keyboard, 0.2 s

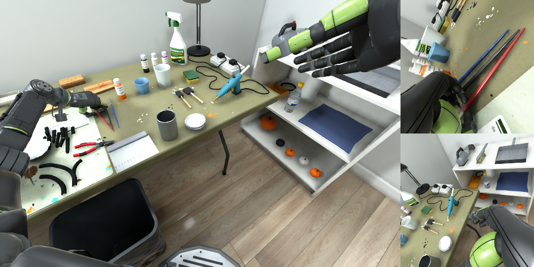R 134 108 264, -64 61 47, 71 23 66, 96, tips 15 -12 123, 21 106 124, 4 106 125, -13 107 122, -28 104 102. L -457 495 575, -15 94 31, -81 6 -58, 3, tips 18 -33 105, 18 -59 107, 6 -43 74, -10 -40 67, -22 -39 60. Camera 493, 0 74 68, 100 0 0

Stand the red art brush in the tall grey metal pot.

L> a1 f1 s1 x3 thumb 0 -2 0 index 0 4 1
